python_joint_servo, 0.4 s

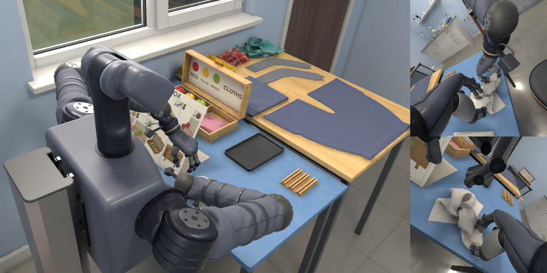R joints 68 0 -112 98 -155 83 -72, 420 108 18, 3 0 -100, 99 11 3, 36, tips 15 21 124, 24 72 125, 6 72 125, -10 40 66, -21 39 59. L joints 71 75 -92 122 89 -40 -24, 413 224 128, 0 0 -100, -42 91 0, 32, tips 15 -23 124, 24 -71 126, 7 -71 126, -10 -40 66, -21 -39 60. Torso joints 699. Base. Camera -243 -606 1061, 53 60 -60, 78 -63 7
right.servo_j([1.182, 0.004, -1.948, 1.702, -2.698, 1.441, -1.260])
right.gripper.move(0.036)
right.move_thumb(0.015, 0.021, 0.124)
right.move_index(0.024, 0.072, 0.125)
right.move_middle(0.006, 0.072, 0.125)
right.move_ring(-0.010, 0.040, 0.066)
right.move_little(-0.021, 0.039, 0.059)
left.servo_j([1.245, 1.304, -1.607, 2.124, 1.562, -0.706, -0.421])
left.gripper.move(0.032)
left.move_thumb(0.015, -0.023, 0.124)
left.move_index(0.024, -0.071, 0.126)
left.move_middle(0.007, -0.071, 0.126)
left.move_ring(-0.010, -0.040, 0.066)
left.move_little(-0.021, -0.039, 0.060)
torso.move(0.699)
base.move(0.000, 0.000, 0.000)

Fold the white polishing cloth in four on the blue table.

right.servo_j([1.178, 0.002, -1.952, 1.695, -2.702, 1.436, -1.259])
right.move_thumb(0.015, 0.022, 0.124)
right.move_index(0.024, 0.073, 0.125)
right.move_ring(-0.010, 0.040, 0.065)
right.move_little(-0.022, 0.039, 0.059)
left.gripper.move(0.033)
left.move_middle(0.007, -0.070, 0.125)
left.move_ring(-0.010, -0.041, 0.066)
